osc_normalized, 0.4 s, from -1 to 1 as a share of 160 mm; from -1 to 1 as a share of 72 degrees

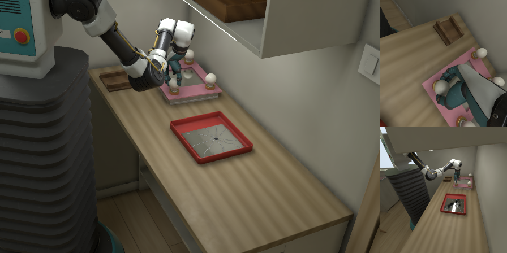R 419 -391 89, -23 -30 -93, 55 74 -38, 36, tips 15 23 124, 24 74 125, 7 74 125, -10 40 62, -20 39 56. Base. Camera -1297 -668 1033, 83 10 -55, 15 -99 6

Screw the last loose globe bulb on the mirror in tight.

[0.002, 0.004, -0.001, -0.004, 0.001, -0.673, 0.56, 0.000, 0.000, 0.000, 0.000, 0.000, 0.000, 0.000, 0.000, 0.000, 0.001, 0.003, -0.019, -0.003, 0.002, -0.015, 0.000, 0.000, 0.000]
